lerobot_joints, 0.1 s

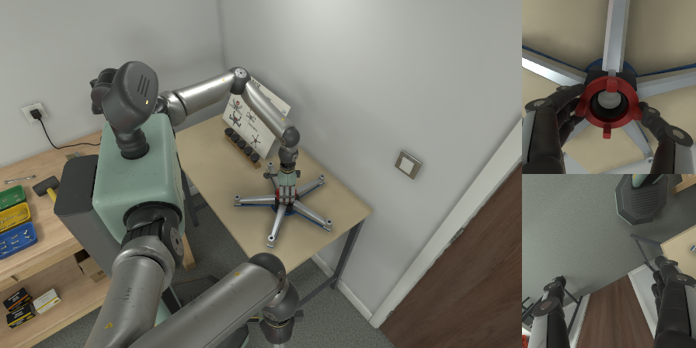R joints 15 122 -12 140 -68 23 53, 307 -412 327, 0 0 -100, 10 100 0, 126, tips 0 -75 145, 23 74 147, 0 74 147, -23 74 147. L joints 91 33 -117 95 -63 -2 49, 523 190 87, 1 -1 -100, 22 98 -1, 81, tips 0 50 145, 23 -42 146, 0 -49 146, -23 -43 146. Torso joints 879. Base. Camera 226 -628 1165, 15 65 -74, 97 -23 -1
{"right_j1.pos": 15.2, "right_j2.pos": 121.9, "right_j3.pos": -11.9, "right_j4.pos": 140.1, "right_j5.pos": -68.5, "right_j6.pos": 23.3, "right_j7.pos": 52.6, "right_grip.pos": 100, "right_thumb_x.pos": 0.0, "right_thumb_y.pos": -75.3, "right_thumb_z.pos": 145.1, "right_index_x.pos": 23.0, "right_index_y.pos": 73.6, "right_index_z.pos": 146.7, "right_middle_x.pos": 0.0, "right_middle_y.pos": 73.6, "right_middle_z.pos": 146.7, "right_ring_x.pos": -23.0, "right_ring_y.pos": 73.6, "right_ring_z.pos": 146.7, "left_j1.pos": 90.8, "left_j2.pos": 33.4, "left_j3.pos": -116.8, "left_j4.pos": 95.3, "left_j5.pos": -62.7, "left_j6.pos": -1.9, "left_j7.pos": 48.6, "left_grip.pos": 64, "left_thumb_x.pos": 0.0, "left_thumb_y.pos": 50.4, "left_thumb_z.pos": 144.7, "left_index_x.pos": 23.0, "left_index_y.pos": -42.3, "left_index_z.pos": 146.3, "left_middle_x.pos": 0.0, "left_middle_y.pos": -48.5, "left_middle_z.pos": 146.5, "left_ring_x.pos": -23.0, "left_ring_y.pos": -43.4, "left_ring_z.pos": 146.4, "t1.pos": 879.2, "forward.pos": 0.0, "left.pos": 0.0, "turn_left.pos": 0.0}

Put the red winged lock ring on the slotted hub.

{"right_j1.pos": 14.9, "right_j2.pos": 121.9, "right_j3.pos": -11.7, "right_j4.pos": 140.0, "right_j5.pos": -68.5, "right_j6.pos": 23.3, "right_j7.pos": 52.6, "right_grip.pos": 100, "right_thumb_x.pos": 0.0, "right_thumb_y.pos": -75.3, "right_thumb_z.pos": 145.1, "right_index_x.pos": 23.0, "right_index_y.pos": 73.6, "right_index_z.pos": 146.8, "right_middle_x.pos": 0.0, "right_middle_y.pos": 73.6, "right_middle_z.pos": 146.8, "right_ring_x.pos": -23.0, "right_ring_y.pos": 73.6, "right_ring_z.pos": 146.8, "left_j1.pos": 93.3, "left_j2.pos": 31.7, "left_j3.pos": -121.2, "left_j4.pos": 94.7, "left_j5.pos": -59.5, "left_j6.pos": 0.7, "left_j7.pos": 25.3, "left_grip.pos": 52, "left_thumb_x.pos": 0.0, "left_thumb_y.pos": 15.2, "left_thumb_z.pos": 139.1, "left_index_x.pos": 23.0, "left_index_y.pos": -22.2, "left_index_z.pos": 143.5, "left_middle_x.pos": 0.0, "left_middle_y.pos": -24.2, "left_middle_z.pos": 143.8, "left_ring_x.pos": -23.0, "left_ring_y.pos": -22.3, "left_ring_z.pos": 143.6, "t1.pos": 879.3, "forward.pos": 0.1, "left.pos": 0.0, "turn_left.pos": 0.0}
